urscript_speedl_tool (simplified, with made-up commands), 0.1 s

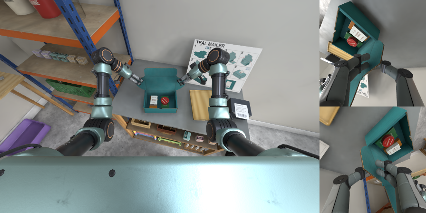R 133 511 475, -53 82 19, -60 -21 -77, 11, tips 0 -14 144, 12 13 145, -12 15 145. L -127 512 477, 53 82 19, -59 20 78, 12, tips 0 15 143, 12 -14 145, -12 -15 145. Base. Head 0 60. Camera 687, 0 87 50, 100 0 0

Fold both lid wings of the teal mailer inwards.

right: speedl(in_tool([0.023, 0.039, -0.004, 0.02, 0.00, 0.77]), a=5)
right: rq_move(255)
right: set_thumb([0.000, -0.049, 0.030])
right: set_index([0.000, 0.032, 0.018])
right: set_middle([0.000, 0.023, 0.015])
left: speedl(in_tool([0.022, -0.042, -0.005, -0.05, -0.04, -0.82]), a=5)
left: rq_move(255)
left: set_thumb([0.000, -0.044, -0.017])
left: set_index([0.000, 0.038, -0.013])
left: set_middle([0.000, 0.039, -0.015])
set_base([0.000, 0.000, 0.00])
set_head([0.00, 0.00])
